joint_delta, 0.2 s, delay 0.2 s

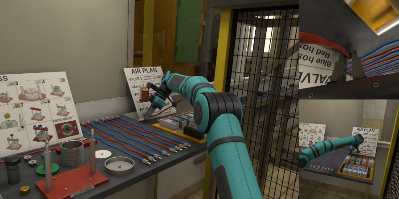R joints 42 40 54 32 88 -93, 862 -555 32, 34 41 -84, -77 64 0, 12. Base. Camera 99 385 402, 61 -76 -22, -78 -63 4

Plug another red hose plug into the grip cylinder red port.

R490516392353575565488 B500500500
